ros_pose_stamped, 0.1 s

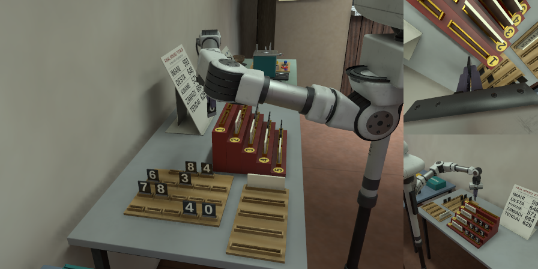R 620 -380 239, 0 0 -100, -65 76 0, 5. Base. Camera 627 780 664, 3 -90 -43, -100 -1 -4
pose: {position: {x: 0.6202, y: -0.3803, z: 0.2390}, orientation: {x: -0.343, y: 0.939, z: 0.001, w: 0.002}}
gripper: {position: 0.0050}
base: {forward: 0.0000, left: 0.0000, turn_left: 0.000}

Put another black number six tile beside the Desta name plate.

pose: {position: {x: 0.5868, y: -0.4145, z: 0.2490}, orientation: {x: -0.428, y: 0.904, z: 0.002, w: 0.002}}
gripper: {position: 0.0000}
base: {forward: -0.0002, left: 0.0001, turn_left: 0.000}
